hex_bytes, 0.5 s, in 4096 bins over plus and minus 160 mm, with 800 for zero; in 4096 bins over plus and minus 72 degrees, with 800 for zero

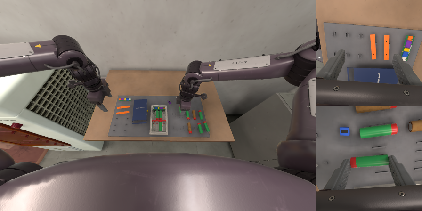R 145 568 328, 0 100 0, -5 0 -100, 64. L -269 466 307, 0 100 0, 2 0 100, 80. Base. Head 0 58. Camera 625, 0 85 53, 100 0 0

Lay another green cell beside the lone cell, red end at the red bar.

4CFA427848328097EE794802800801800800800458800800800800800
